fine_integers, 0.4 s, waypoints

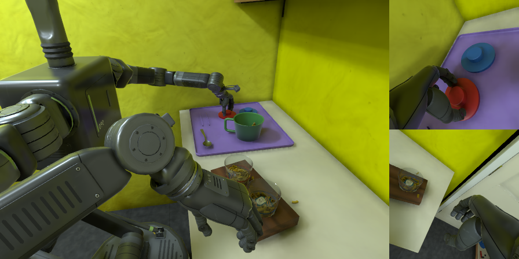R 392 -350 208, 0 0 -100, 100 0 0, 40, tips 15 19 124, 21 75 125, 5 74 125, -12 74 122, -27 77 109. L 519 484 30, 0 0 -100, -53 -85 0, 60, tips 15 -10 124, 24 -84 125, 7 -84 126, -10 -40 66, -21 -39 59. Base. Camera 364 -582 541, -3 87 -50, 100 -1 -8
39208,-35030,20837,-22136,-22231,42,4005,1506,1935,12415,2109,7457,12545,451,7423,12502,-1205,7438,12171,-2711,7673,10926,51921,48368,2982,30147,-8726,-46,5954,1514,-963,12420,2366,-8417,12543,675,-8416,12565,-960,-4019,6600,-2138,-3901,5936,0,0,0

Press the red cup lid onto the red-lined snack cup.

39211,-35033,20834,-22124,-22221,35,4033,1525,1864,12431,2106,7481,12518,454,7427,12498,-1202,7441,12168,-2714,7656,10927,51920,48386,3004,30146,-8725,-42,4377,1523,-1774,12422,2364,-7546,12544,672,-7440,12568,-967,-4087,6566,-2082,-3880,5905,-9,-3,1
